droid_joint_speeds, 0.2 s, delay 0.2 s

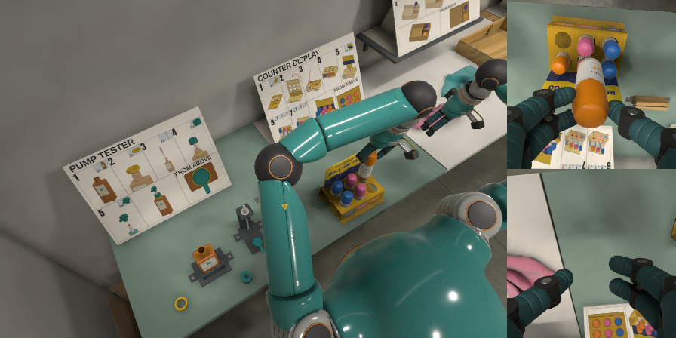R joints 138 130 -81 125 110 -99 -61, 341 -438 192, 23 2 -97, 3 100 3, 32, tips 0 -25 145, 12 24 147, -12 24 146. L joints 154 20 -69 83 114 -100 12, 332 -156 264, 20 2 -98, -1 100 1, 24, tips 0 22 145, 12 -21 147, -12 -19 146. Torso joints 377. Base. Camera 30 317 945, 52 -23 -82, -50 -86 -7

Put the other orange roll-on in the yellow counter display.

[0.00, -0.01, 0.00, 0.00, 0.00, 0.00, 0.01, 0.75, 0.000, 0.000, 0.000, 0.000, 0.000, 0.000, 0.000, 0.000, 0.000, -0.27, -0.20, -0.14, 0.20, -0.26, 0.29, 0.12, 0.93, 0.000, 0.000, 0.000, 0.000, 0.000, 0.000, 0.000, 0.000, 0.000, 0.000, 0.000, 0.000, 0.00]
